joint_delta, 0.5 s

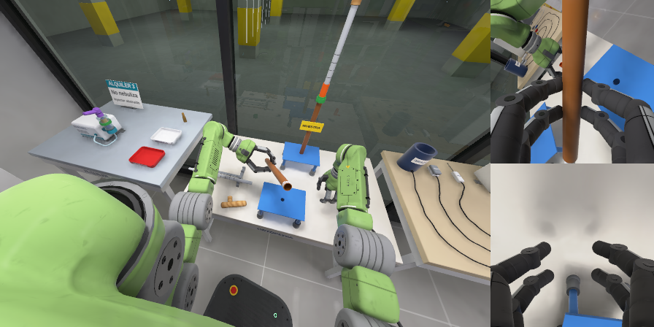R joints -7 20 56 23 137 123 -57, 615 -133 797, 0 0 -100, -93 -36 0, 46, tips 19 -31 147, 18 31 147, -18 31 147, -18 -31 147. L joints 19 -7 87 22 116 -134 5, 542 126 953, 11 -89 -44, -68 25 -69, 16, tips 18 16 146, 18 -16 146, -18 -16 146, -18 16 146. Torso joints 613. Base. Camera 105 34 1457, 60 28 -75, 42 -91 0

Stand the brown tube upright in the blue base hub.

R500500504495501499501501t500500500i500500499m500500499r500500499 L453339543461599659736485t500476488i500533481m500533482r500466481 T499 B500500500
